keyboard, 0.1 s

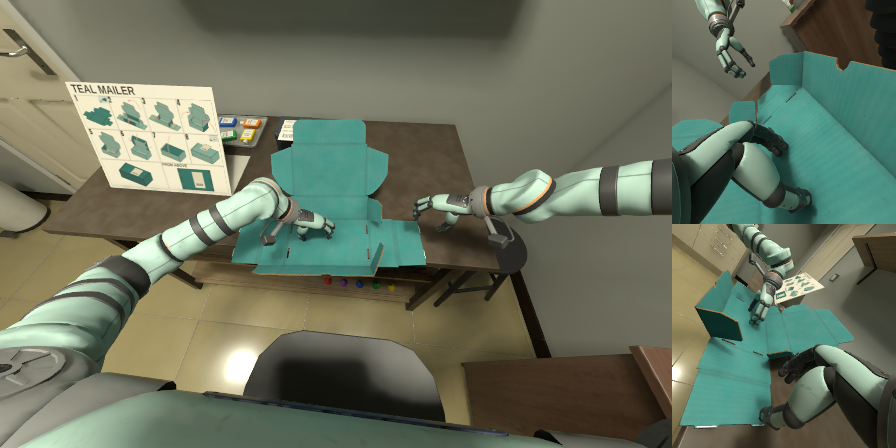R 218 460 301, -14 99 6, -82 -15 55, 44, tips 13 11 104, 17 68 106, 4 67 105. L -62 543 309, 3 100 1, -99 3 -15, 56, tips 12 -5 104, 18 -73 106, 4 -73 105. Base. Head 6 50. Camera 558, -1 84 54, 100 1 0

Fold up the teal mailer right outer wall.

R> a3 w15 k2 l3 L> x1
